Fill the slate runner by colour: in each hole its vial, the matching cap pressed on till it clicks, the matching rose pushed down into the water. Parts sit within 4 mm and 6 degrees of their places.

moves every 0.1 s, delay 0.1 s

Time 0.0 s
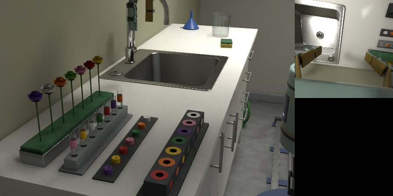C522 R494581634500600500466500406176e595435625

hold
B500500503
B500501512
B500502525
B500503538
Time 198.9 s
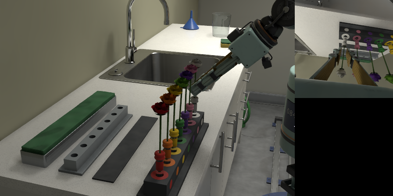C522 R539607529433571523467500406022e621437543

hold
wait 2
R507493498
R515484495
R526472491
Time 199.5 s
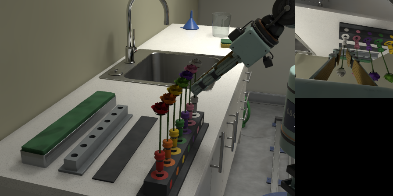C522 R541605529433571523467500405022e622436543

R531465489500501500540
R533459489500501500540
R530459490500500500540
R522466493500500500540
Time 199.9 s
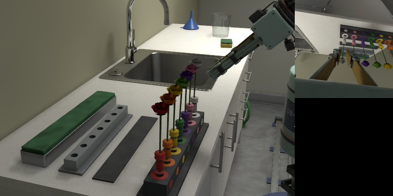C522 R553590524433571523467499405027e637428552

R514476495501501499537
R507486497501501499500
R503493498
R501497499
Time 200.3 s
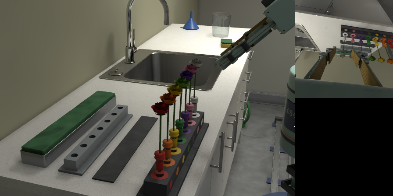C522 R559581523433571523467500406070e647424561

hold
hold
hold
hold
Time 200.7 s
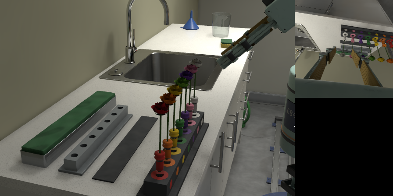C522 R559581522433571523467500406070e647423561

hold
hold
hold
hold
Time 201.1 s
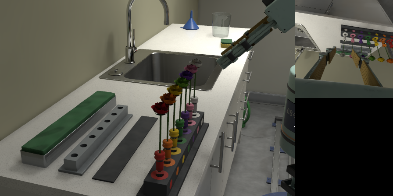C522 R559581522433571523467500406070e647423561

hold
hold
hold
hold
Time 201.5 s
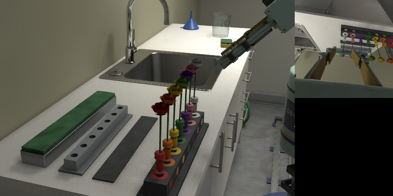C522 R559581522433571523467500406070e647423561

done
